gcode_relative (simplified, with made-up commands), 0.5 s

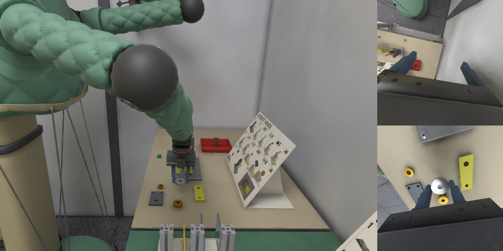R 588 -124 65, 0 0 -100, 100 1 0, 43. L 302 576 642, 0 0 -100, 0 100 0, 110. Base. Camera 586 -992 602, 3 94 -33, 100 -2 3

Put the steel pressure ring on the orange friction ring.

T1 G91 G1 X2.4 Y14.3 Z109.4 A0.0 B0.0 C0.0 S33.1
T2 G91 G1 X-0.4 Y-0.7 Z0.4
